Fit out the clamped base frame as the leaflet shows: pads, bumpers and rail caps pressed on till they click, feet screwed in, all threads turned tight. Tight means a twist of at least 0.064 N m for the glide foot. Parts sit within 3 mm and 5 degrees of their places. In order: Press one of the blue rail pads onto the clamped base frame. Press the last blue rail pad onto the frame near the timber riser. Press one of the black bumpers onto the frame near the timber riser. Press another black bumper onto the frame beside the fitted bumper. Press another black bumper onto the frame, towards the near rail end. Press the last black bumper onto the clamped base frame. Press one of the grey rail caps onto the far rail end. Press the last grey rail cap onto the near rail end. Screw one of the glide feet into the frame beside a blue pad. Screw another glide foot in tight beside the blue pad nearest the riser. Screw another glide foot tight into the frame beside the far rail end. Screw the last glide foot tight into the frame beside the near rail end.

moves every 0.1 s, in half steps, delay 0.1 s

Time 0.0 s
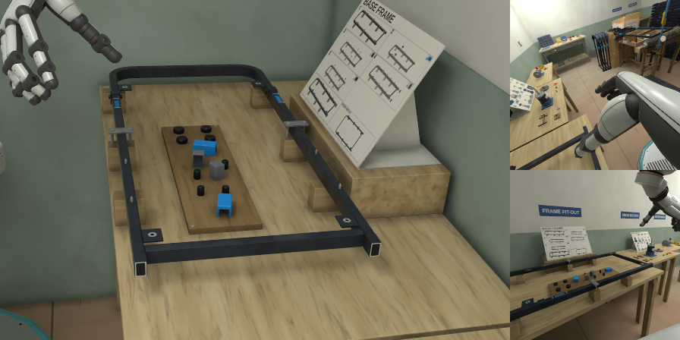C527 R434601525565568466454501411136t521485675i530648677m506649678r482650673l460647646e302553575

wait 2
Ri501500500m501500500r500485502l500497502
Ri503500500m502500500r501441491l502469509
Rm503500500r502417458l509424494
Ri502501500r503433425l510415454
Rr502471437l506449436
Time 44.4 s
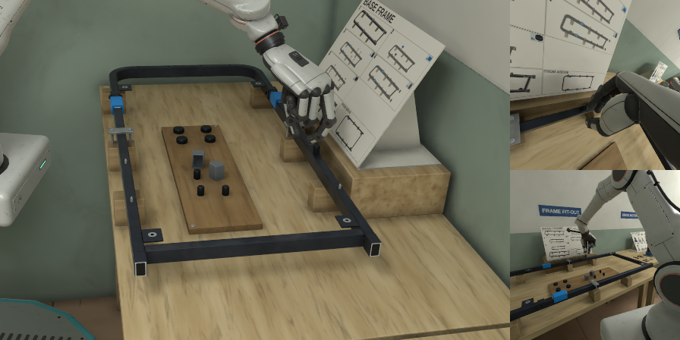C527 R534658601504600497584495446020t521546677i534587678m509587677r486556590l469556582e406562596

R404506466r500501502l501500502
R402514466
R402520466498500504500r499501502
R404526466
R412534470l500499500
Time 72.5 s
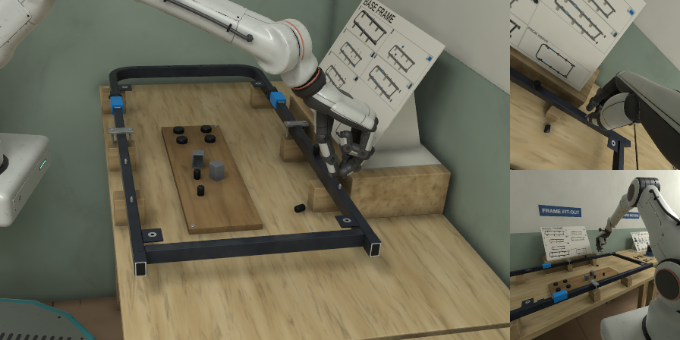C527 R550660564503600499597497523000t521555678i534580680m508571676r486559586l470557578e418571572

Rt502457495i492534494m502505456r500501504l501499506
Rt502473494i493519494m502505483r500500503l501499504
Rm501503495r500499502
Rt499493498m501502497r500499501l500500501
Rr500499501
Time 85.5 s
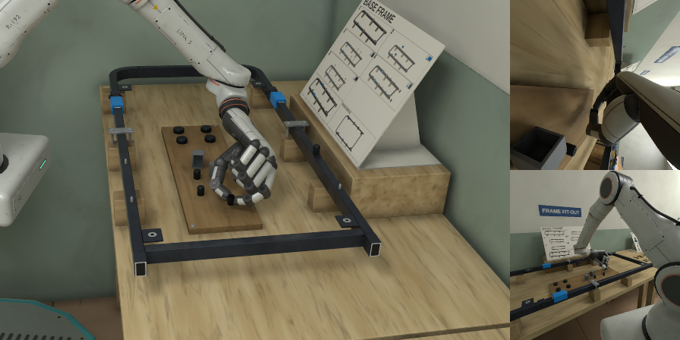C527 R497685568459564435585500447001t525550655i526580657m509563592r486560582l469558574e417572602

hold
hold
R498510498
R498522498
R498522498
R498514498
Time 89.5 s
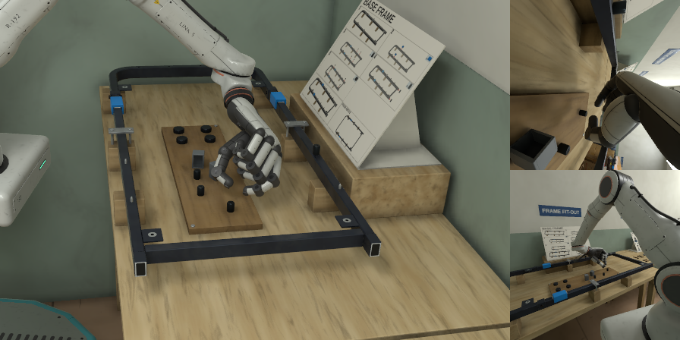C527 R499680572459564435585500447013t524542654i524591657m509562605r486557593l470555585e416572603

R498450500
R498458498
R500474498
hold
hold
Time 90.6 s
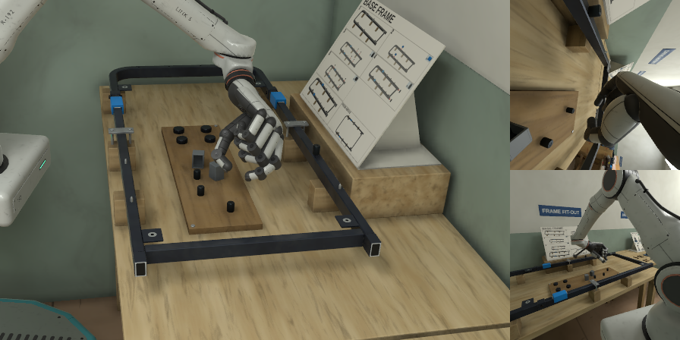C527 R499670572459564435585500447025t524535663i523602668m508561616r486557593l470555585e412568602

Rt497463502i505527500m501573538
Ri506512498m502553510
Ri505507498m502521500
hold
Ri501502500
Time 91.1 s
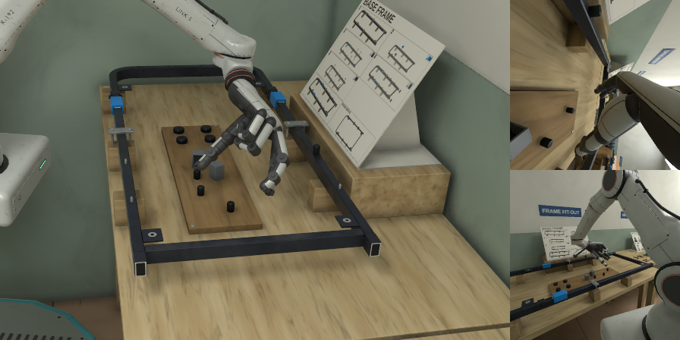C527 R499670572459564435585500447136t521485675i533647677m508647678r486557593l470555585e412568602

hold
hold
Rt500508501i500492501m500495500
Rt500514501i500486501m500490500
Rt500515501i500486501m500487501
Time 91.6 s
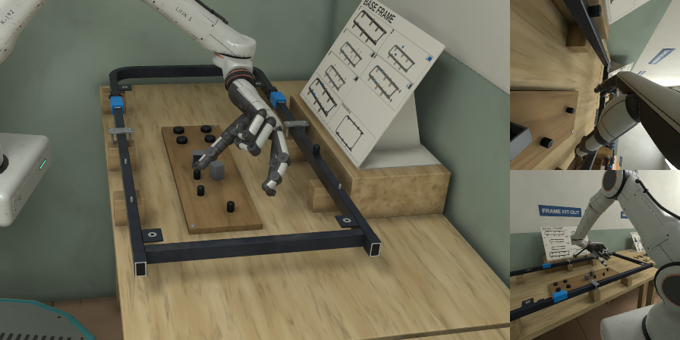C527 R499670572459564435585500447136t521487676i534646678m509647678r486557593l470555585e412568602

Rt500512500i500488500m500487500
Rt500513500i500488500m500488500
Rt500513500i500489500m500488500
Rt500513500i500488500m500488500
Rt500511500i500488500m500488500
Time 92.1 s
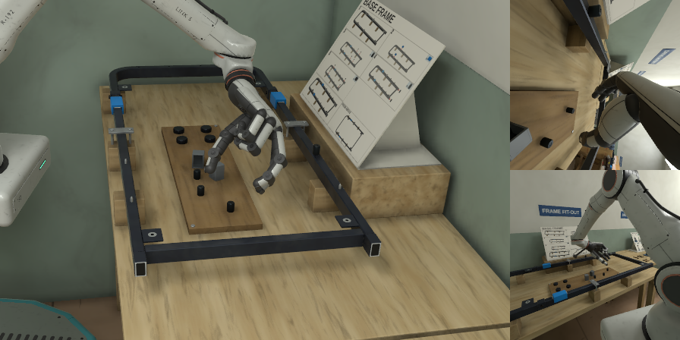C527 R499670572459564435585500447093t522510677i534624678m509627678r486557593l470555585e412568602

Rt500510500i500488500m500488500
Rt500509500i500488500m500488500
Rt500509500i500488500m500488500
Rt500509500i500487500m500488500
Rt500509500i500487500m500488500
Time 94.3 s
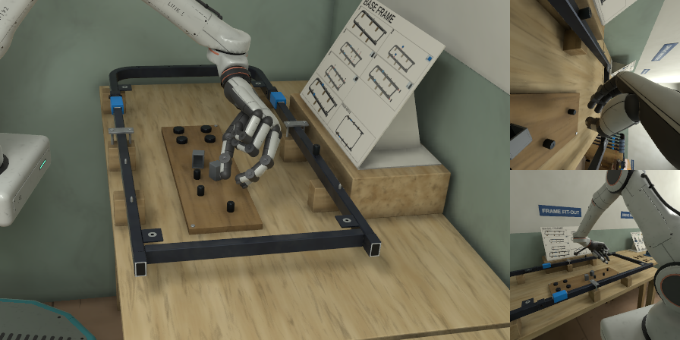C527 R499670572465574443585499447020t522546676i534587678m509587678r486557593l470556584e409564600

R487496489550500465500
R487498489552500463500
R487500489550500465500
R487500491544498469500
R489502491533498478500
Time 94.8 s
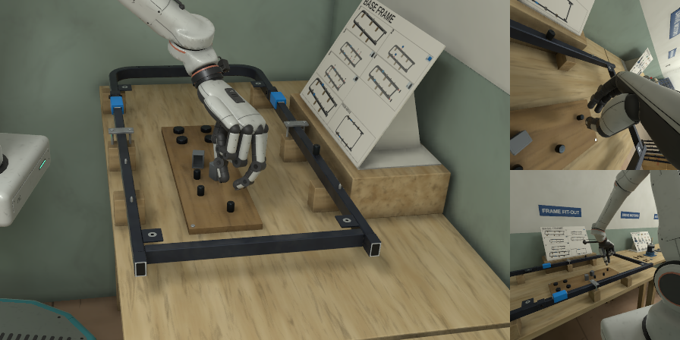C527 R498672571489597478584497447020t522546676i534587678m509587678r486557594l470556584e388552589

R494504494519500485500
R498504498509500491500
R496502498506500496500
R498500498504502498500
R498500498
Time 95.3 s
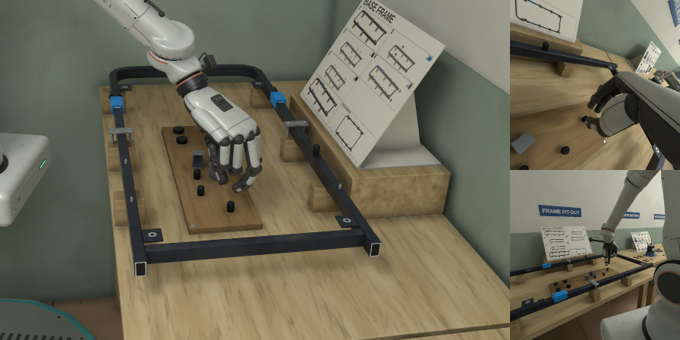C527 R497673571503600496585496447020t522546676i534587678m509587678r486557594l470556584e380550586

hold
hold
hold
R494512496500498500500
R490528493
R491538493
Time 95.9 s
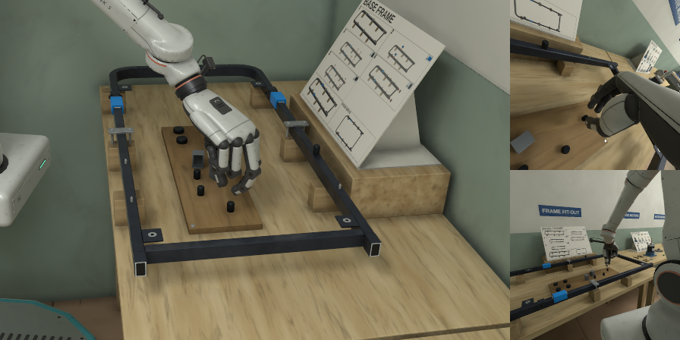C527 R497675571503600496585496447020t522546676i534587678m509587678r486557594l470556584e381550585

R496538496
R496536498
R498526498
R498514498
hold
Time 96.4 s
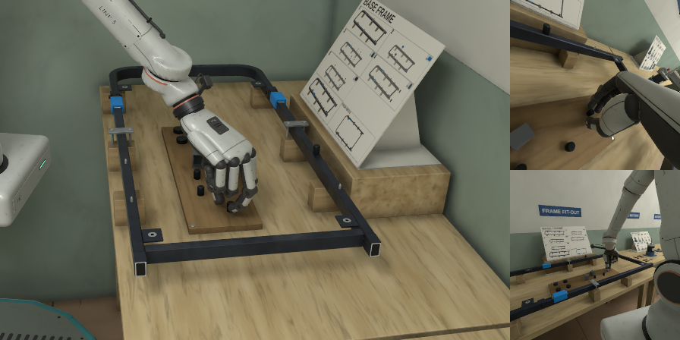C527 R496684570503600497585496447020t522546676i534587678m509587678r486557594l470556584e386551585

hold
hold
Rt500502501i500497500m500497500
Rt500504501i500494500m500494500
Rt500505500
Rt500506500i500494500m500494500
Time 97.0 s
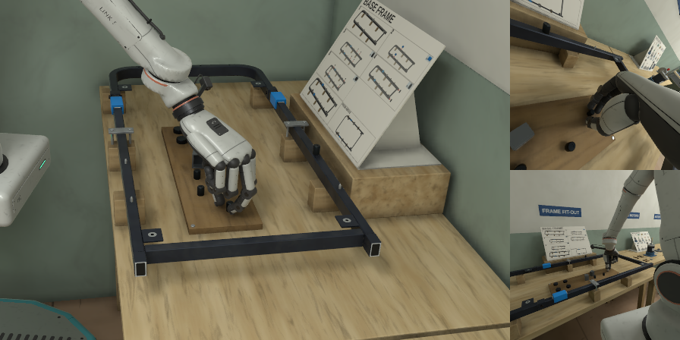C527 R496685570503600496585496447015t522547677i534584678m509584678r486557594l470556584e387552585

Rt500506500i500494500m500494500
Rt500501500i500499500m500494500
Rt500503499i499497499m500499499
Rt500510497i499495498m500497498r500500499l500500499
Rt501515495i498492497m500496497r500500496l500500496
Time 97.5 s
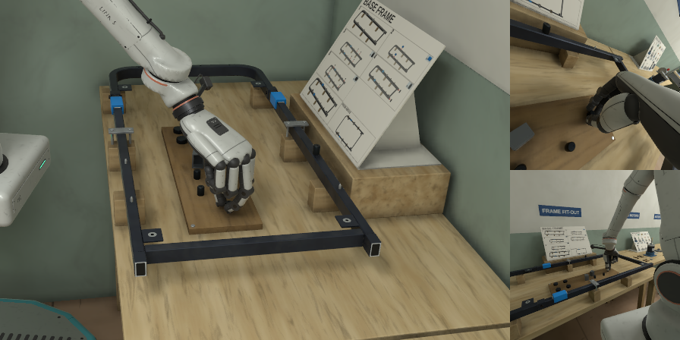C527 R496685570503600496585496447007t522550678i534580679m509578679r486557594l470556584e387552585

Rl501501496
Rm500495497r500500496l501501496
Rr500500496l501501497
Rr500501496l501501497
Rm499494498r500501496l500501497
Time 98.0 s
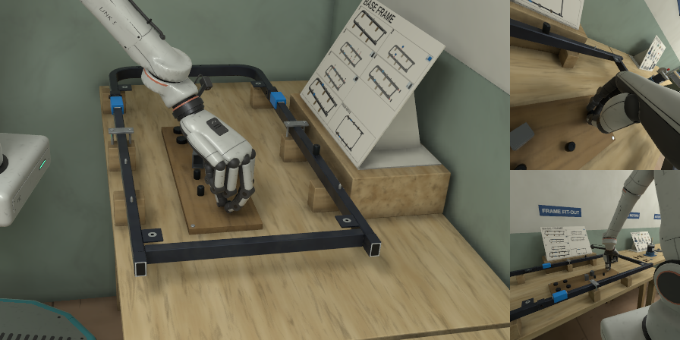C527 R496685570503600496585496447004t521553677i534579678m509578678r486557588l470557579e387552585

Rr500501496l500501497
R500494500t502513496i498492497r500501496l500501497
R500476500t502514496r500501496l500501497
R504454500500498500500r499501497l500501497
R520436497500492500500t502515495i498491497m500494497r499502498
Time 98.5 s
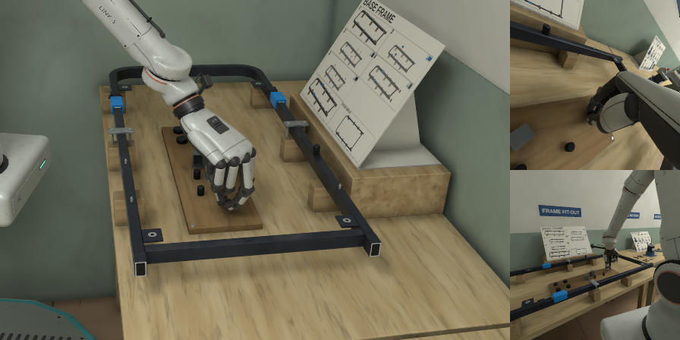C527 R496683570503600496585496447004t521553677i534579678m508577678r486559582l469559574e385551585

R536430494500484500500
R554438493502478500500t502516495r500502499
R564450492502474500500
R567460490500472500500
R567464490500472498500
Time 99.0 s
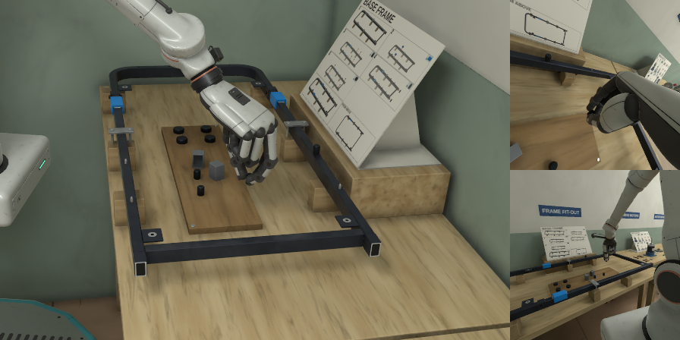C527 R507667569503600498592497461004t521553676i534579678m509577678r486561579l469559572e384551584

R563470490500474498500
R565472488500472498500
R569474487502470498500
R573476489502470498500
R581480489500468498500
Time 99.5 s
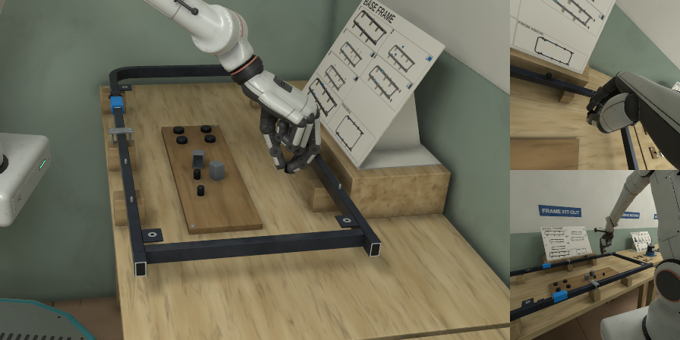C527 R526659566503600498599497487004t521553676i534579679m509577678r486561579l469559572e396555580

R585484488500464500500
R583492489502466498500
R571504489502470498500
R544520491502480498500
R520528497
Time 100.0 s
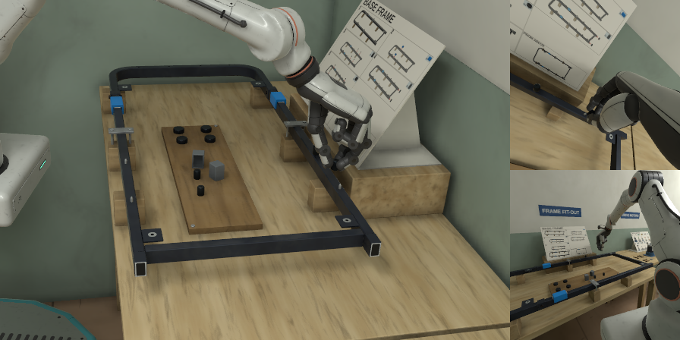C527 R549656563502600499598498518004t521553676i534579679m509577678r486561579l469559572e416570573

R506520500502498498500
hold
R498502500500500498500
hold
hold
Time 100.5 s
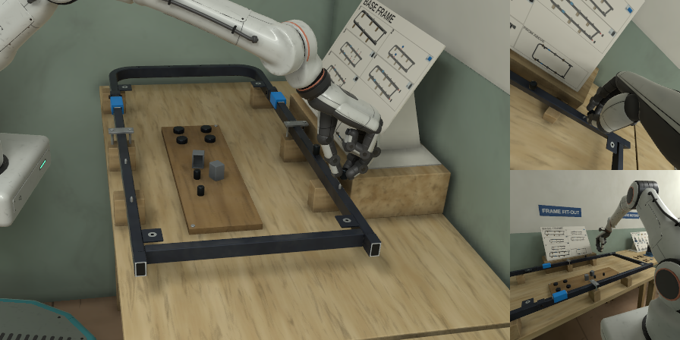C527 R552660563503600500597497522004t521553676i534579679m509577678r486561579l469559572e419573572

hold
hold
R492506503
R488516505500500498500
R492518505
R496514502
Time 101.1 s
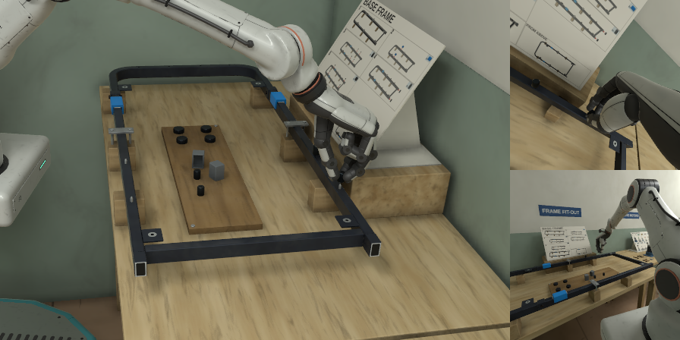C527 R550663564504600500597496522004t521553676i534579679m509577678r486561579l469559572e419572572

R498512500
R498512500
hold
R498502500
hold
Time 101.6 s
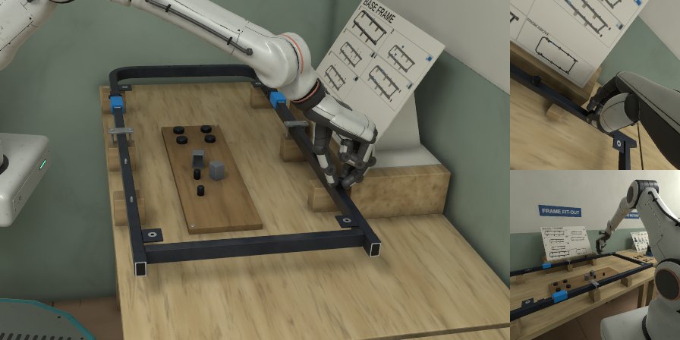C527 R551666564504600500597496522004t521553677i534580679m509577678r486561579l469559572e419573572

hold
Rt502511497i499492498m500495498
Rt501504499i500497499m500498499
Rt500499500i500501500m500501500
Ri499502500m500502500
Rt500499500i499502500m500502500
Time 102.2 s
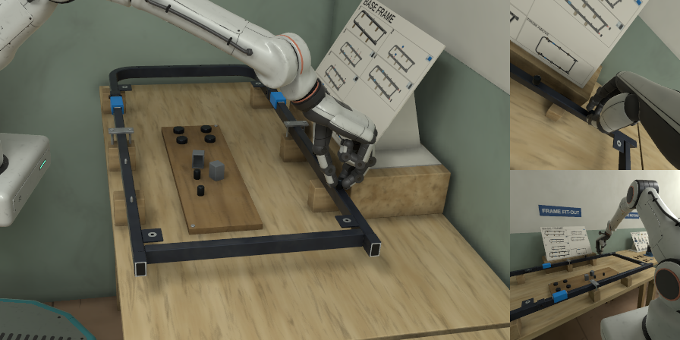C527 R551666564504600500597496522005t522552677i535580679m509578678r486561579l469559572e419573572

Rt500498500i499502500m500502500
Rt500495500i500506500m500507500r500499502l500499502
Rt500495500i500505499m500508500
Rt500498500i500503499m500505500r500497508l501497507
Rm500501500r500498506l501498504
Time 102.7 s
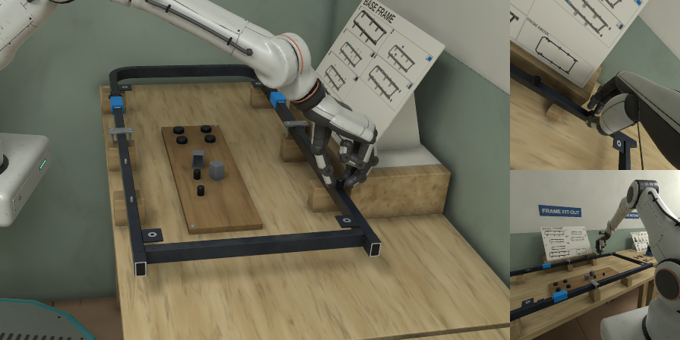C527 R551666564504600500597496522018t521547677i534586679m509586678r486560581l469559574e419573572

Ri500499500m500499500l501498507
Rr500500503l501499506
R498494500
R496482500r500500503
R498470500r500500503l500500501
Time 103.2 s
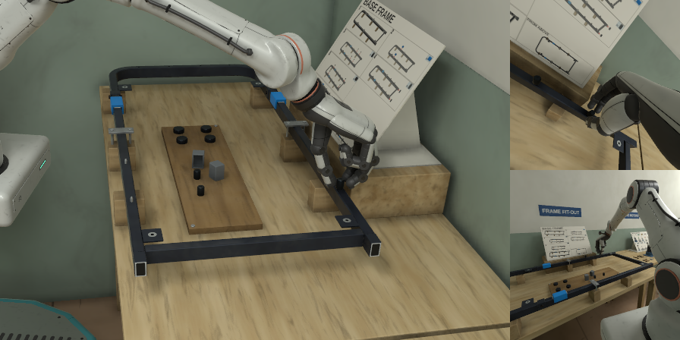C527 R550666564504600500597496522018t521547677i534586678m509586678r486558589l470555583e419573572

R508474501r500500503
R520484505r500500503
R522500507r500499502
R518506505
R508504503
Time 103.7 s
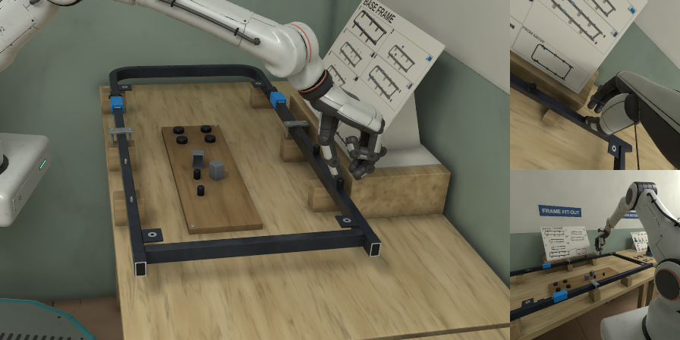C527 R554661565504600500597496522018t521547677i534586678m509586678r486557593l469555584e421575572

hold
R500498500
Rt500501499
hold
hold
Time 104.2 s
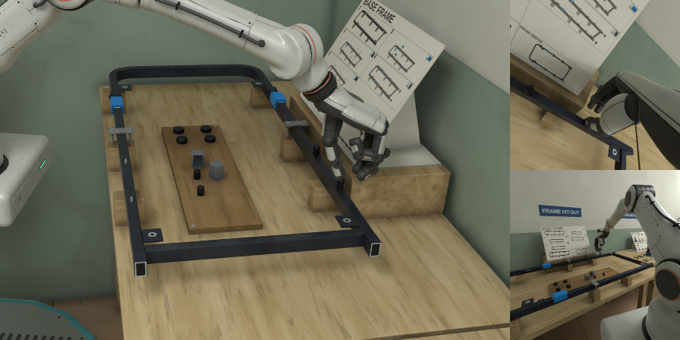C527 R555662565504600500597496522019t521546677i534586678m509586678r486557594l469555584e422576572

R498508500
R498516500t500502500
R498524500t500503500
R498534500t500504500
R498542500
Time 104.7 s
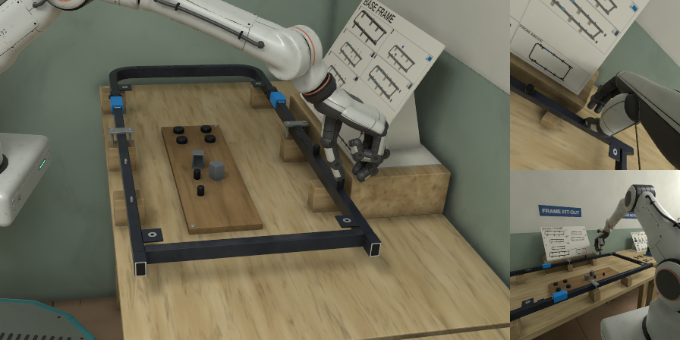C527 R555663565504600500597496522020t521545677i534586678m509586678r486557594l469555584e422576572

R500548500
R500548500t501504500
hold
hold
R502548502t500503500
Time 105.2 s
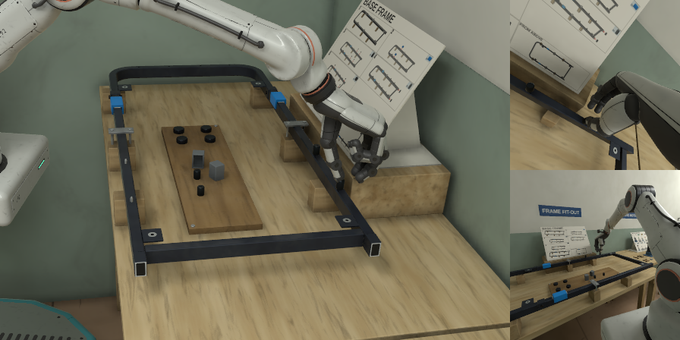C527 R555663565503600499598497522018t522547676i534586678m509586678r486557594l469555584e423577572

R502546502
R502528502
R500508502
R492494499
R480486495
R474492494t500501500
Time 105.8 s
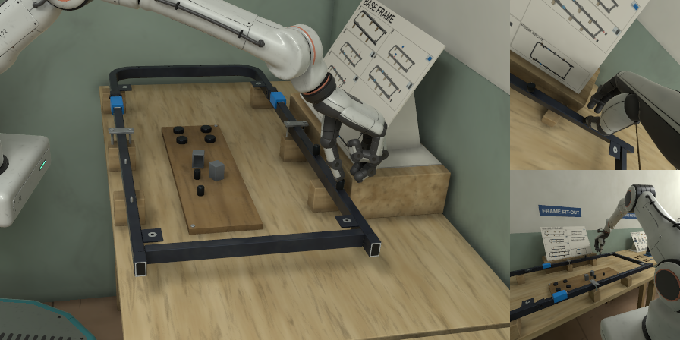C527 R554662565503600500597497522015t522549677i534586678m509586678r486557594l469555584e422576572

R474506496t500498500
R484520497t500497500
R492526499
R498516498
hold
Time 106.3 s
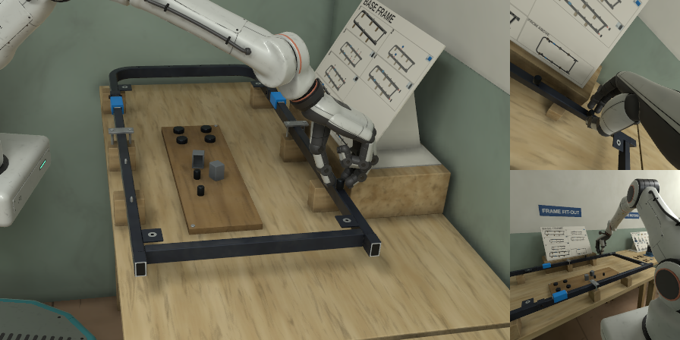C527 R550666564504600500597496522018t521547677i534586678m509586678r486557594l469555584e419572572

R498498500
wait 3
Rt500505500i500495500m500495500
hold
Rt500505500i500498500m500495500
Rt500504500i500501500m500494500
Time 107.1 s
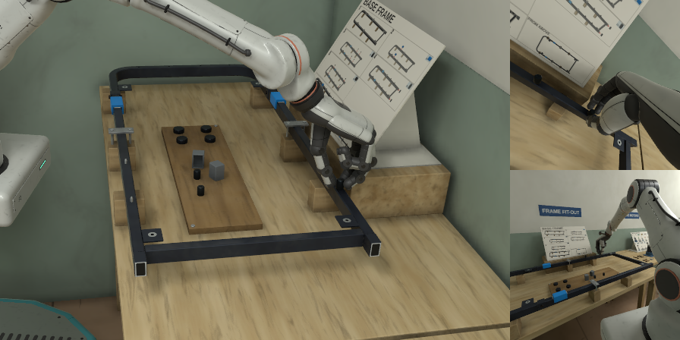C527 R550666564504600500597496522011t522550677i534584679m509583678r486557594l469555584e419573572

Rt500504500m500499499
Rt500504500m500500499
Rt500502499i499497499m500496498
Rt500505498i499494498m500493498r500501497l501501498
Rt500507497i499493498m499492498r500500496l501501496
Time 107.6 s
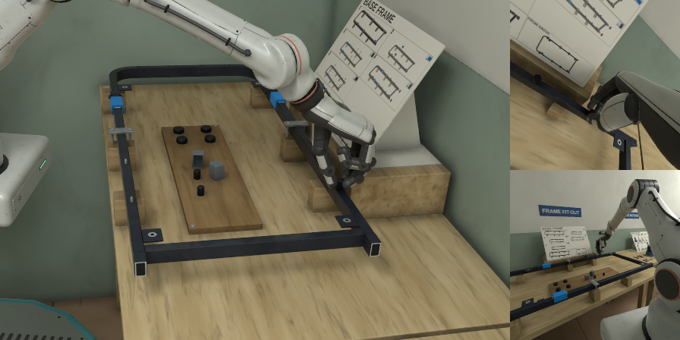C527 R550666564504600500597496522007t522554677i534584678m509581678r486557594l469555584e419573572

Rt501508497r500500496
Rt501509497r500500496l501501496
Rt501510497i499494498m500494497r500500496l501501497
Rt501511497r500500496l501501497
Rr499501496l500501497
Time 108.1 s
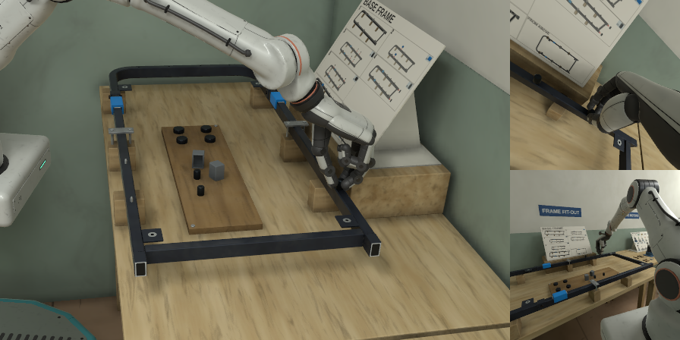C527 R550666564504600500597496522004t522555676i534583678m508578678r486557587l470557578e419573572

Ri498493498r499501496l500501497
Rr500501496l500501497
hold
R498494500r500502497l500501498
R498488500
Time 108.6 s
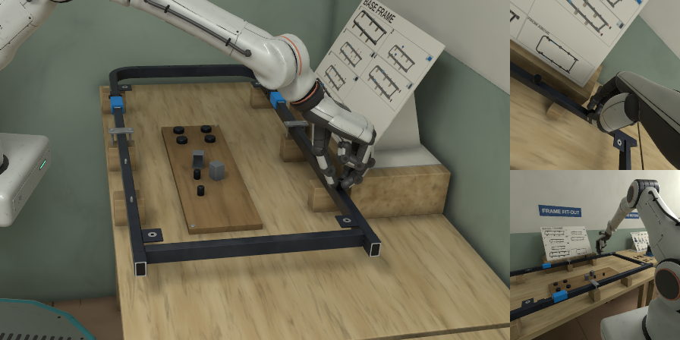C527 R550666564504600500597496522004t522555676i534583678m509578678r486558581l470559574e419573572

R498486500
Rr499502499
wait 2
R498492500t500505498i499496499m500497499
R498496500t500499500i500499500m500500501r500499500
Ri500501500m500501500
R498498500t500499500i500502499m500502499
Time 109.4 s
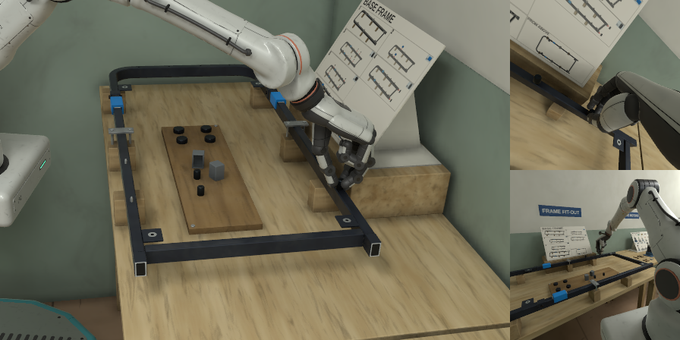C527 R550666564504600500597496522006t522554676i534584679m509579679r486560580l469560572e419572572

Rt500498500i500502500m500502499
R498498500t500497500i500503500m500503500
Rt500494500i500504500m500508500r500499505l501497503
Rt500494500i499502500m500508500l500498504
Ri499499500m500504500r500496506l501498508
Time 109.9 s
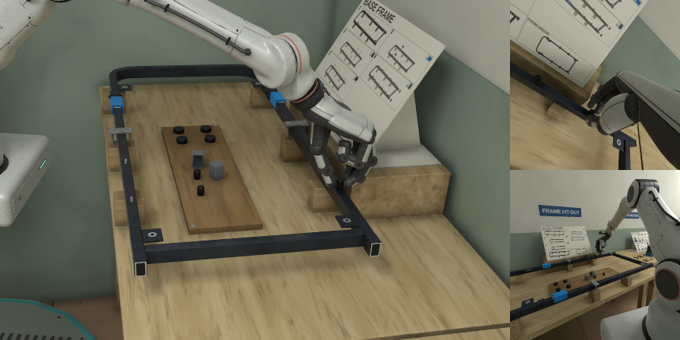C527 R550666564504600500597496522016t521549676i534589678m509586678r486559583l469558574e419572572

R498496500r500499508l501499506
R494478500l500500503
R486460503500498500500r500501505l500500502
R460456509500496500500r500500503l500500502
R433466516500494500500l501499503
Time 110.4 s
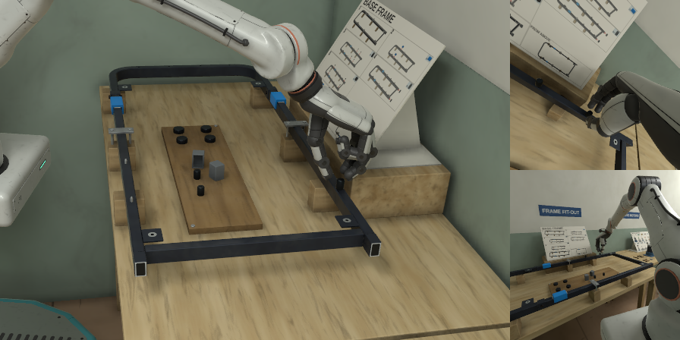C527 R548660564504600500597496523019t521547676i533587678m509588678r486557592l469556582e417571572

R413478524500492500500
R404490526500490502500
R402500528500488504500
R398504529500488504500
R400508529500490502500
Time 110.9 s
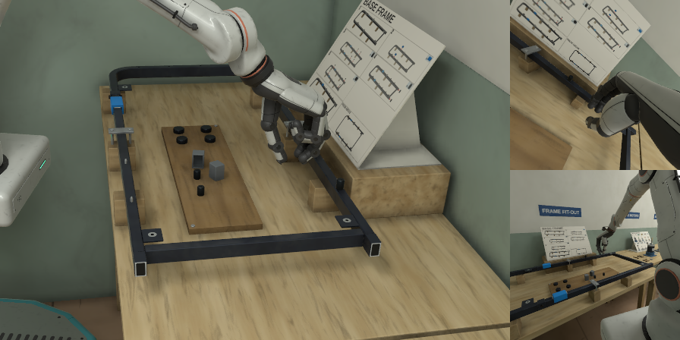C527 R524657571505600500595495532019t521547676i533587678m509588678r486557594l470556584e398557576

R398514529502490502500
R400518527502488504500
R404522526500488504500
R405528526500490504500
R406532528500490504500
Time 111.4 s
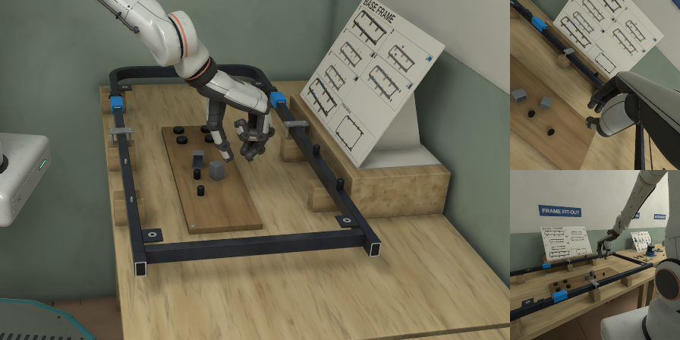C527 R497661579505600500591495541019t521547676i533587678m509588678r486557594l470556584e379549580

R415536524500490504500
R429540519502492502500
R457540511502496502500
R478534505
R494520502500498504500
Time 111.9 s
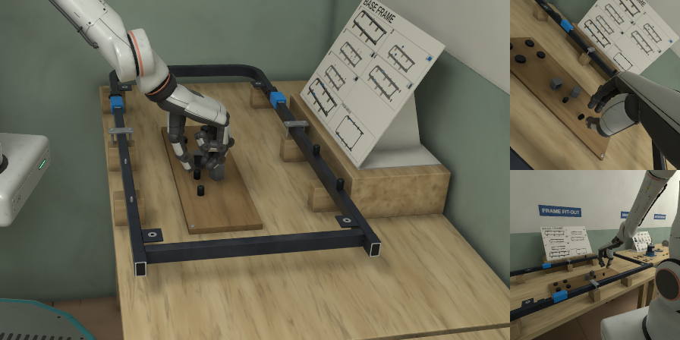C527 R479671584505600501589496546019t521547676i533587678m509588678r486557594l470556584e368547583

R498508500
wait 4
R498500500
hold
hold
hold
R502514502500500498500
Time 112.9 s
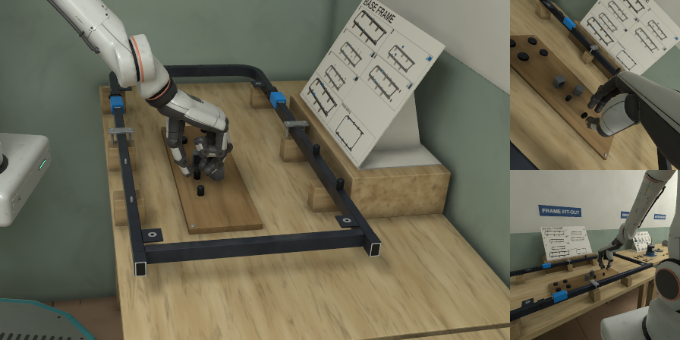C527 R479673584503600501588497547019t521547676i533587678m509588678r486557594l470556584e370548582

R504530504
R502538504
R500538502
R498534500
R498528500
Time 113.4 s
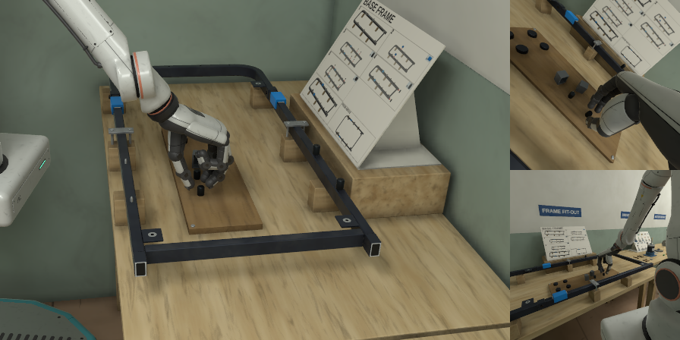C527 R480681585503600501588496547019t521547676i533587678m509588678r486557594l470556584e375549581

R498514498
hold
hold
hold
hold
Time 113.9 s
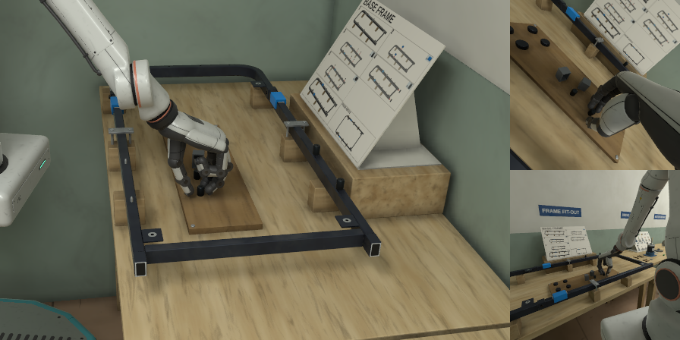C527 R479685585504600501588496547019t521547676i533587678m509588678r486557594l470556584e378549580

hold
R500498500
R502498502
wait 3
Rt500504501i500494500m500495500
hold
Rt500505500i500493500m500495500
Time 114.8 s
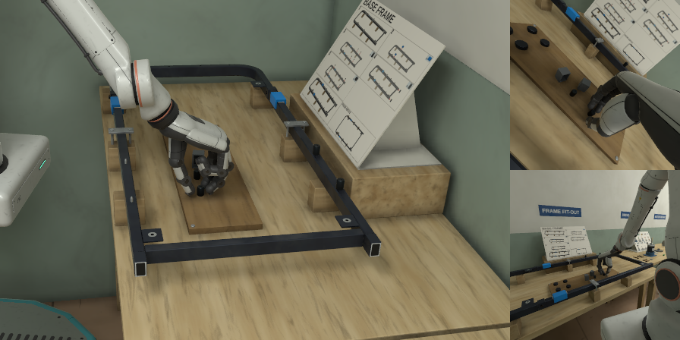C527 R480685585504600501588496547017t521547677i533586679m509586678r486557594l470556584e378549580

Rt500506500i500493500m500495500
Rt500506500i500493500m500495500
Rt500503499i500497499m500499499
Rt501508497i499496498m500497498r500500498l500500499
Rt501514495i498495497m500494497r500500496l501501496
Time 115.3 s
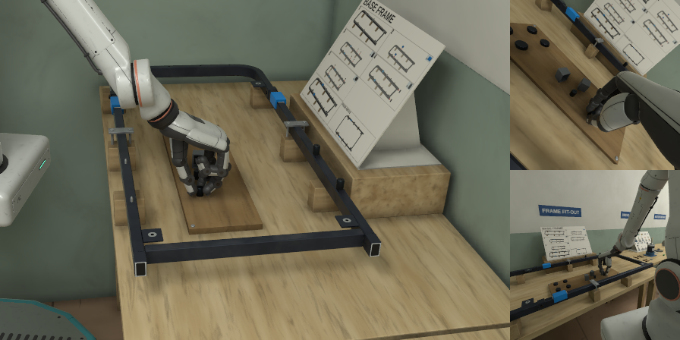C527 R480685585504600501588496547006t522552678i534577679m509581679r486557594l470556584e378549580

Rt501515495i498493497m500493497r500500496
Rt501515495i498492497m500492496r500500496l501501496
Rr500500496l501501497
Rr500501496l501501497
Rr500501496l500501497
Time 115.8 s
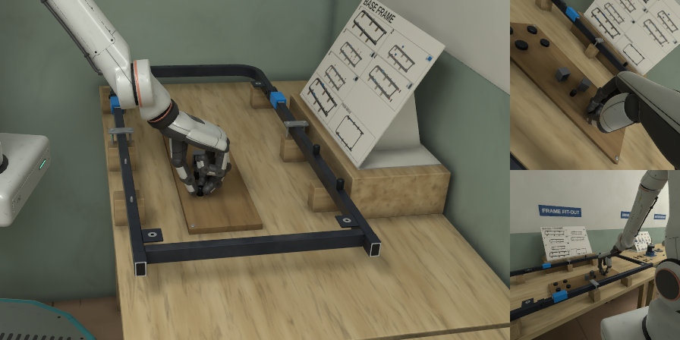C527 R480685585504600501588496547004t522554676i534577678m509581678r486557588l470557579e378549580

R498490498
R498470498m499492497r499501496l500501497
R493450492
R487436483r500501497l500501497
R478432465
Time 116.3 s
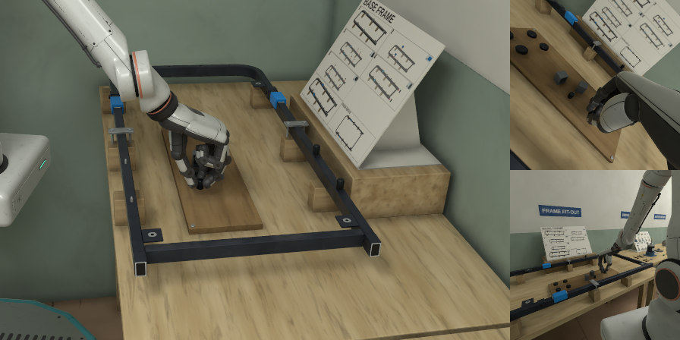C527 R479679584504600501588496547003t522554676i534577678m509580678r486558582l469559574e374548581

R467438448r500502498
R458446435
R453452429
R451460425
R451466421
